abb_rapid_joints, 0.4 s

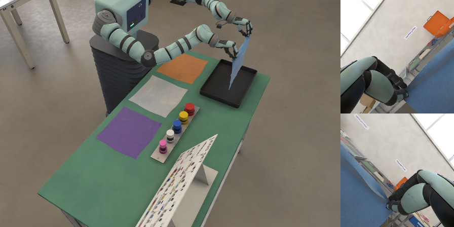R joints 75 23 -42 75 24 -75 79, 720 -40 277, 61 1 -79, 79 1 61, 0, tips 13 28 105, 16 39 104, 4 38 105. L joints 74 46 -50 87 35 -69 83, 715 166 285, 60 1 -80, -80 -1 -60, 0, tips 12 -25 104, 18 -35 103, 3 -36 104. Torso joints 255. Base. Camera 982 -1135 1103, -33 56 -76, 87 50 0
T_ROB_R: MoveAbsJ [74.7,23.4,-42.4,75.2,23.7,-74.9,79.4], vmax, fine, tool0;
T_ROB_R: g_MoveTo 0.0;
T_ROB_R: Set_thumb [12.9,28.0,105.1];
T_ROB_R: Set_index [16.5,39.2,104.4];
T_ROB_R: Set_middle [3.7,37.8,105.1];
T_ROB_L: MoveAbsJ [73.8,46.2,-50.1,86.6,34.7,-69.0,83.1], vmax, fine, tool0;
T_ROB_L: g_MoveTo 0.0;
T_ROB_L: Set_thumb [12.0,-24.6,103.8];
T_ROB_L: Set_index [17.6,-35.2,102.8];
T_ROB_L: Set_middle [3.2,-35.7,103.7];
Set_torso [255.2];
Set_base [0.0,0.0,0.0];

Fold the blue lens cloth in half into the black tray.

T_ROB_R: MoveAbsJ [77.6,20.9,-43.8,64.8,22.5,-67.5,77.2], vmax, fine, tool0;
T_ROB_R: Set_thumb [13.5,39.3,101.4];
T_ROB_R: Set_index [16.4,32.9,101.3];
T_ROB_R: Set_middle [4.1,35.0,103.5];
T_ROB_L: MoveAbsJ [76.2,43.5,-52.8,77.5,34.3,-62.7,80.3], vmax, fine, tool0;
T_ROB_L: Set_thumb [13.1,-29.5,102.0];
T_ROB_L: Set_index [16.4,-32.7,101.6];
T_ROB_L: Set_middle [3.4,-35.3,103.1];
Set_base [0.0,0.3,0.0];
